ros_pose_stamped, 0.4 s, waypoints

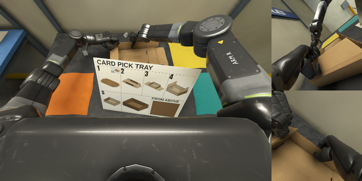R 647 31 36, 6 22 -97, 96 26 12, 0, tips 15 41 124, 19 54 125, 5 52 125, -12 49 120, -27 50 109. L 578 130 87, 21 -57 -80, -14 79 -60, 9, tips 17 -31 106, 17 -65 108, 7 -44 74, -10 -40 66, -22 -39 59. Base. Head 0 66. Camera 60 2 572, 39 0 -92, 0 -100 0
right_pose: {position: {x: 0.6465, y: 0.0309, z: 0.0364}, orientation: {x: -0.598, y: -0.793, z: -0.105, w: 0.040}}
right_gripper: {position: 0.0000}
right_thumb: {thumb_x: 0.0149, thumb_y: 0.0410, thumb_z: 0.1239}
right_index: {index_x: 0.0195, index_y: 0.0538, index_z: 0.1250}
right_middle: {middle_x: 0.0051, middle_y: 0.0515, middle_z: 0.1248}
right_ring: {ring_x: -0.0117, ring_y: 0.0489, ring_z: 0.1203}
right_little: {little_x: -0.0272, little_y: 0.0498, little_z: 0.1085}
left_pose: {position: {x: 0.5779, y: 0.1300, z: 0.0873}, orientation: {x: -0.099, y: 0.942, z: -0.311, w: 0.077}}
left_gripper: {position: 0.0086}
left_thumb: {thumb_x: 0.0173, thumb_y: -0.0306, thumb_z: 0.1056}
left_index: {index_x: 0.0175, index_y: -0.0650, index_z: 0.1076}
left_middle: {middle_x: 0.0065, middle_y: -0.0435, middle_z: 0.0741}
left_ring: {ring_x: -0.0098, ring_y: -0.0404, ring_z: 0.0658}
left_little: {little_x: -0.0215, little_y: -0.0386, little_z: 0.0595}
base: {forward: 0.0000, left: 0.0000, turn_left: 0.000}
head: {pan: 0.001, tilt: 1.152}

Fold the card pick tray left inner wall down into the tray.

right_pose: {position: {x: 0.6463, y: 0.0295, z: 0.0315}, orientation: {x: -0.599, y: -0.793, z: -0.103, w: 0.040}}
right_thumb: {thumb_x: 0.0100, thumb_y: 0.0684, thumb_z: 0.1106}
right_index: {index_x: 0.0195, index_y: 0.0338, index_z: 0.1148}
right_middle: {middle_x: 0.0046, middle_y: 0.0443, middle_z: 0.1218}
right_ring: {ring_x: -0.0110, ring_y: 0.0439, ring_z: 0.1178}
right_little: {little_x: -0.0272, little_y: 0.0496, little_z: 0.1084}
left_pose: {position: {x: 0.5743, y: 0.1315, z: 0.0816}, orientation: {x: -0.101, y: 0.925, z: -0.358, w: 0.078}}
left_gripper: {position: 0.0115}
left_thumb: {thumb_x: 0.0183, thumb_y: -0.0271, thumb_z: 0.1075}
left_index: {index_x: 0.0178, index_y: -0.0642, index_z: 0.1075}
left_middle: {middle_x: 0.0065, middle_y: -0.0436, middle_z: 0.0736}
left_ring: {ring_x: -0.0099, ring_y: -0.0402, ring_z: 0.0647}
left_little: {little_x: -0.0213, little_y: -0.0386, little_z: 0.0595}
base: {forward: 0.0000, left: 0.0001, turn_left: 0.000}
head: {pan: 0.005, tilt: 1.144}
